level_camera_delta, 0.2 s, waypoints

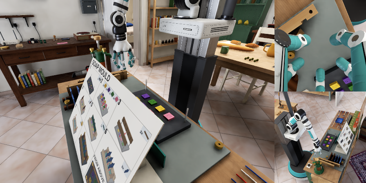R -76 301 815, 10 99 2, 56 -4 -83, 61, tips 0 -39 146, 37 -12 147, 23 31 146, -23 31 147, -37 -12 146. Base. Camera 441, 0 52 86, 100 0 0

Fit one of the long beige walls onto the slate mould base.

R484513551504505498500t500500500i500500500m500500500r500500500l500500500 B500500500
